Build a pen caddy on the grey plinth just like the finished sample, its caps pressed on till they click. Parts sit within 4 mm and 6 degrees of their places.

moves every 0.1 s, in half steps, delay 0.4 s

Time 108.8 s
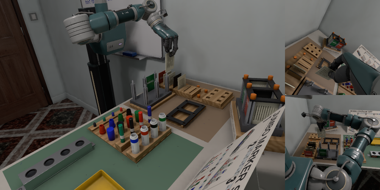C527 R524563465502600498573497432000t515539624i523553626m506554625r490542557l478542551e433524442

R480534490
R496520499
hold
hold
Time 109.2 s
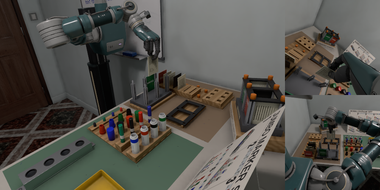C527 R505562454504600497573495431000t515539624i523553626m506554625r490542557l478542551e410526439

hold
hold
hold
hold
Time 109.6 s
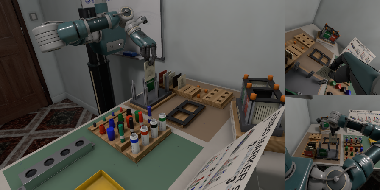C527 R502567453503600496572495431000t515539624i523553626m506554625r490542557l478542551e406529439

R499504502499504497500
R499510502500508496500
R499518502499508497500
R499522502499506497500
R501526503
R501526503
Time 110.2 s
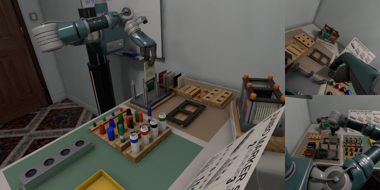C527 R502567453504600496572495431000t515539624i523553626m506554625r490542557l478542551e406529439

R501524503
R499522504
R499514504
hold
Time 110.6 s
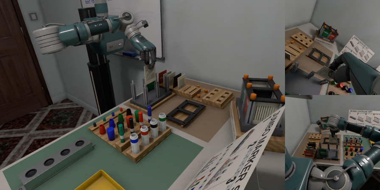C527 R502571453506600496569493428000t515539624i523553626m506554625r490542557l478542551e406531439

hold
hold
hold
hold
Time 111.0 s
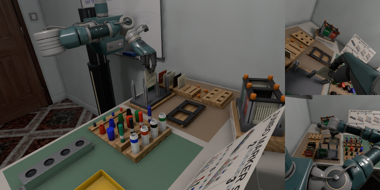C527 R502576453506600496569493428000t515539624i523553626m506554625r490542557l478542551e406534438

hold
R501522503e500506500
R501548503e498514499
R501568503
R499570502
R499562504
R499550504
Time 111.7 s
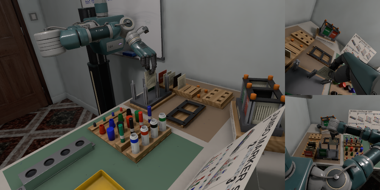C527 R502579453505600496569493427000t515539624i523553626m506554625r490542557l478542551e406534438

R500536504
R501522503
R501510503
R499504502500502500500
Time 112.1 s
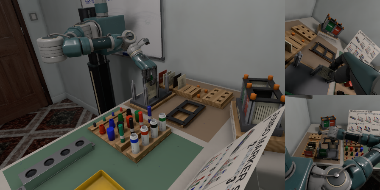C527 R502593453505600496569493428000t515539624i523553626m506554625r490542557l478542551e406540438

hold
hold
Rt501506498m500498499
R499502504t500502500i500498500m500499500
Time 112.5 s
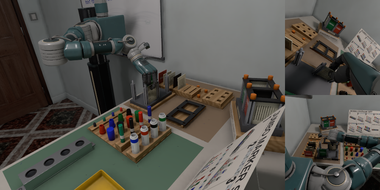C527 R502596453506600495569493428000t515539624i523552626m506554625r490542557l478542551e407542438

R499500504t500499500i500501500m500501500
Rt500499500i500502500m500501500
R499498502t500498500m500502500
R499490502t500498500i500503500m500503500
R499470502t500495500i500507500m500506500r500500501l500499501
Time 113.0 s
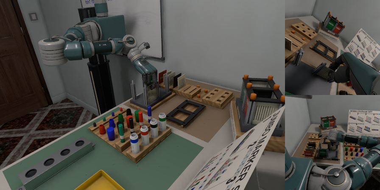C527 R502596453506600495568493427000t515538625i524553626m506554625r490542557l478542551e407543438

R502450505i500507500r500500503l500498504
R512432513r500499504l500499503e513460500
R527428525499498502500r500497504l501498503e534458500
R552448543501498503500r500498504l501499504e570468502
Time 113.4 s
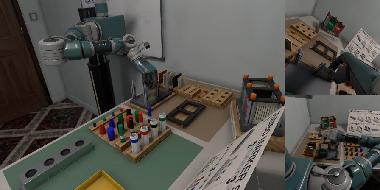C527 R502595452505600496568493427005t514536625i523556626m506557625r490542557l478542551e407542438

R572476559503496503500
R584496568503496503500r500500502l500500503
R585498570503496503500r500500502
R584500572e606494525
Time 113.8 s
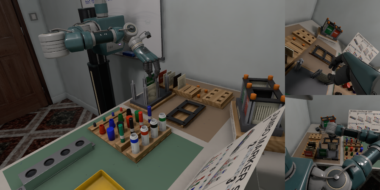C527 R504584454506600495568493427014t514533625i523562626m506561625r490540561l478540555e410536438

R585500570501496503500r500501501l500500501e603494532
R583504569501496503500r500501501e599496539
R580512566503496503500
R565536554
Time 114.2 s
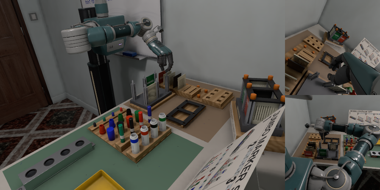C527 R523581469503600498570497429014t515532625i523562626m506561625r490539565l479539559e431534441

R547562539502498501500
R524568522
R507554509
R500530504
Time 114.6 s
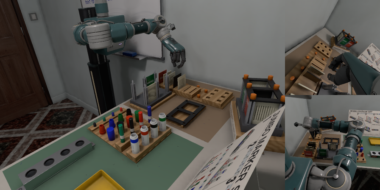C527 R539583483500600500572500431014t515532625i523562626m506561625r490540566l479539560e452533449

Re501502498
hold
hold
hold
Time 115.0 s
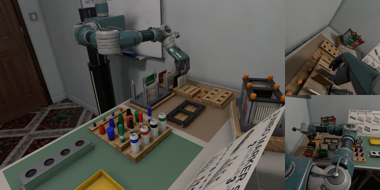C527 R544594486500600500573500431014t515532625i523562626m506561625r490540566l479539560e459540453

R499500502
hold
hold
R500512500
R502524501500498500500
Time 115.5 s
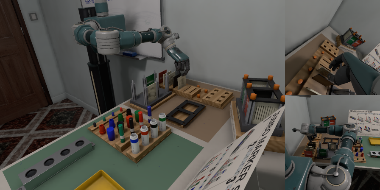C527 R544596486500600500573500431014t515532625i523562626m506561625r490540566l479539560e459540453

R502530501
R501526503
R499518504
hold
hold
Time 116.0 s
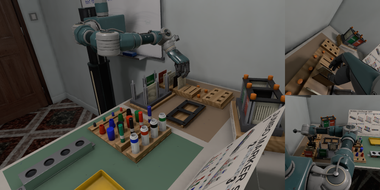C527 R544599486500600500573500432014t515532625i523562626m506561625r490540566l479539560e459542453

hold
Rt500506500i500493500m500495500
hold
Rt500506500i500492499m500495500
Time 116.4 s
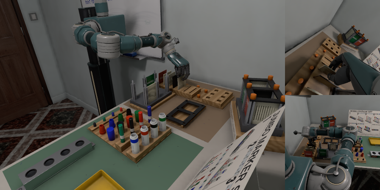C527 R544602486500600500573500432014t515532625i523562626m506561625r490540566l479539560e459544453

Rt500505500i500493499m500495500
R499488502t500505500m500495500
R499470502t500503499i500498499m500499499
R501452503t501508497i499497498m500499498r500500499l500500499e501472498
R501440503t501511496i498496498m500498498r500500497l501500497
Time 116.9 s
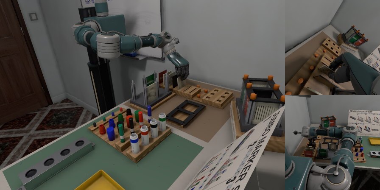C527 R544602486500600500573500432003t515538625i524555626m506557625r490540566l479539560e459544453

R500422504t501509497i498495498
R499406504m499495498r500500497l501501497
R496392500500498500500r500500497l501500497e493442502
R489390496499492502500l500500498e482440497
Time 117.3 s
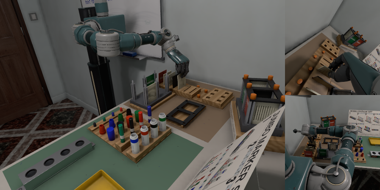C527 R544597486500600500573500432000t515539625i524554626m506554625r490540566l479539560e459541452

R478408490498482499500m500496498r499500497l500500498e464454487
R464442482498472499500
R453474476499466497500r500501498l500501498
R450490475501462498500
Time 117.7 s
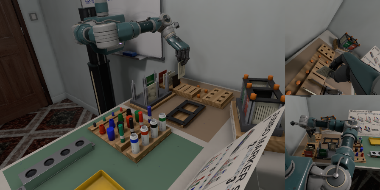C527 R544579486500600500573500432000t514540624i524553626m506555625r491540562l479539556e458531452

R450494473500462500500
R452494474500462500500r499501498l500501499
R453496476500462500500
R453496476501462498500
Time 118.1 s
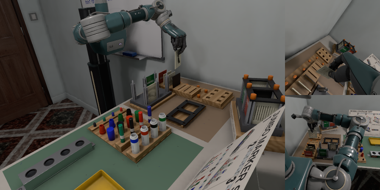C527 R539565483501600499582499443000t514540624i524553625m506554625r490540559l479540554e448526448

R452494475501462498500
R452496475500462500500
R452496475498462499500
R452494474498462499500
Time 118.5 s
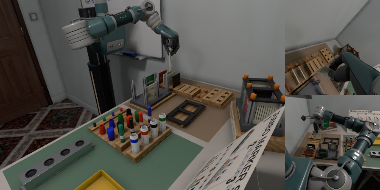C527 R527564476502600500596498471000t514540624i524553625m506554625r490541557l478541552e432530441

R452496474500462500500e437510498
R452494474500462500500e442510500
R452494475501462498500
R452494475500462500500
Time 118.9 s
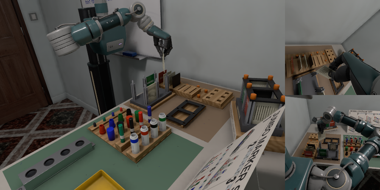C527 R518563470503600501600497498000t514540624i524553625m506554625r490542557l478541552e418534438

R454496474500462500500
R454496474500462500500
R452496475500462500500
R452494475499462497500
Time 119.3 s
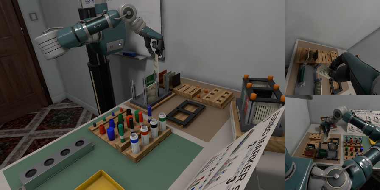C527 R508562464504600502597496525000t514540624i524553625m506554625r490542557l478541552e406536438

R453498476499462497500
R454502474500462500500
R463516480499470502500
R478534490500482500500
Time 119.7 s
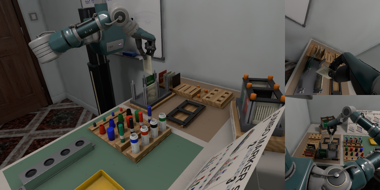C527 R498561458504600503587495550000t514540624i524553625m506554625r490542557l478541552e399539439

R490536498500492500500e486510503
R497520501e493500502
hold
Rm500497499r500501500
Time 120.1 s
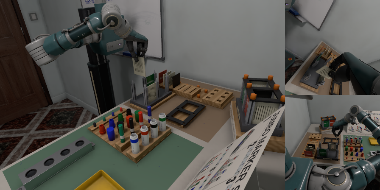C527 R489562453505600504571494570000t514540624i524553625m506554625r490542557l478541552e396542439

hold
R499498504
hold
hold
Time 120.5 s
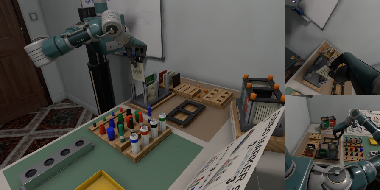C527 R487567452504600505569494572000t514540624i524553625m506554625r490542557l478541552e394543440

hold
hold
R501502503497504501500
R500504504497506501500
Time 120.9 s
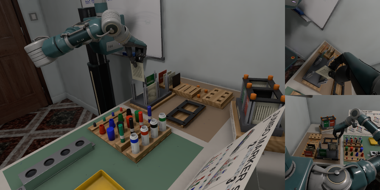C527 R487567452504600504569494572000t514540624i524553625m507555625r490542557l478541552e394543440

R500506504496508500500
R500510504496508500500
R500516504498506499500
R501524503
R499524502
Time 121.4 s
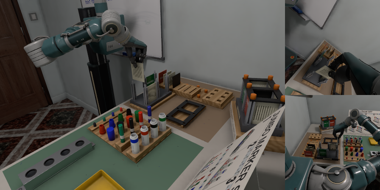C527 R487568452504600503571495570000t514540624i524553625m507555625r490542557l478541552e394543440

R500522504
R500520504
R500518504
R499510502
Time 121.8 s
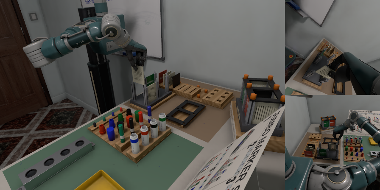C527 R488572452504600502573496568000t514540624i524553625m507555625r490542557l478541552e392543440

hold
hold
hold
hold
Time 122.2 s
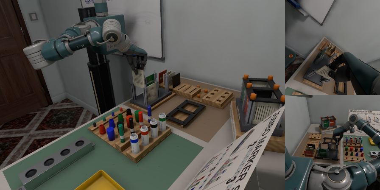C527 R487576452504600502573496568000t514540624i524553625m507555625r490542557l478541552e391545440

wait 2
R500524504
R500548504
R500568504
R500570504
R500564504
R499550504
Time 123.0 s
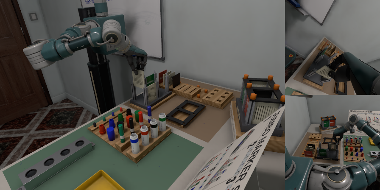C527 R488577452505600502573496568000t514540624i524553625m507555625r490542557l478541552e391546441

R499534502e497506501
R501522503e496500500
R501510503
hold
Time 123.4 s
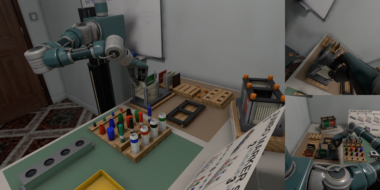C527 R488591453504600502573496568000t514540624i524553625m507555625r490542557l478541552e390550441

hold
Rt501504499i500498499m499498499
R499500504t500499500i500499500m500499500
R499498504i500501500m500501500
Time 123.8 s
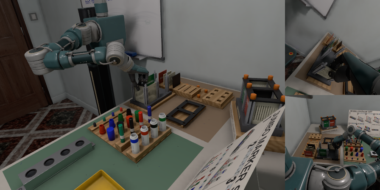C527 R488597453504600502573496568000t515540624i523553625m507555625r490542557l478541552e390551441

Rt500499500i500502500m500502500
R501496503t500498500i500503500m500503500
R501490503t500497500i500503500m500503500
R501470503t500494500i500506500m500505500r500498502l500499502
R500450504500502500500t501495500r500499504l500499503
R507432509500508500500
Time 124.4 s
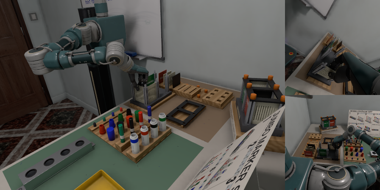C527 R487596453504600502573496568002t514538625i524555625m507556625r490542557l478541552e389551441

R517428517500516500500r500500502l501498503
R531452526499524502500r500500502l501498503
R541480532499532502500r500500502l501499503
R546496536502536501500r500500502
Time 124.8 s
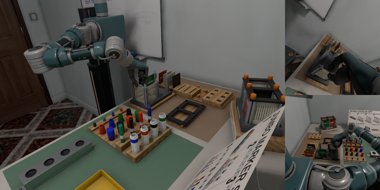C527 R488589453504600502574496567013t515532625i524561625m507561625r490541560l478540554e390550441

R544500536502538501500r500500502e519492494
R544500536500538500500r500500502l500500501e528490493
R544498536500538500500r500500502l500500501e534488494
R545498538500538500500
